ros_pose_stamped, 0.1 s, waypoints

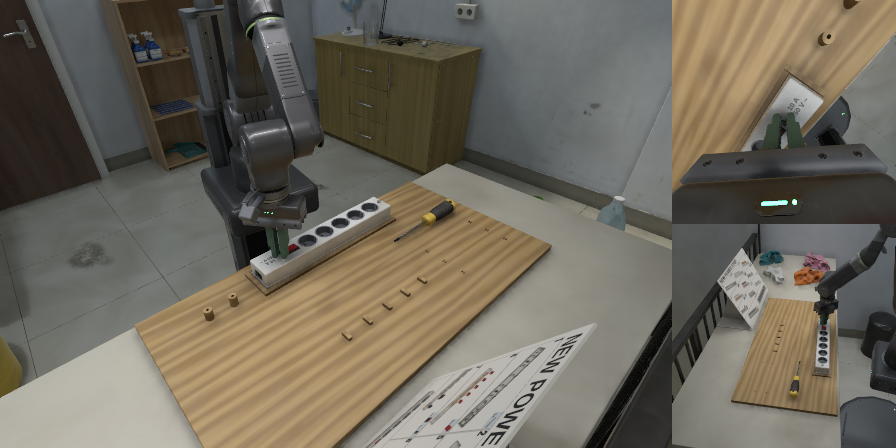R 434 -105 72, 0 0 -100, -67 -75 0, 8. Base. Camera 1012 -305 556, -71 41 -58, 52 86 -3
pose: {position: {x: 0.4343, y: -0.1053, z: 0.0724}, orientation: {x: 0.934, y: -0.356, z: -0.001, w: 0.000}}
gripper: {position: 0.0078}
base: {forward: 0.0000, left: 0.0000, turn_left: 0.000}

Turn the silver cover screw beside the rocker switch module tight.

pose: {position: {x: 0.4319, y: -0.1064, z: 0.0729}, orientation: {x: 0.836, y: -0.548, z: -0.001, w: 0.000}}
gripper: {position: 0.0003}
base: {forward: 0.0001, left: 0.0002, turn_left: 0.000}
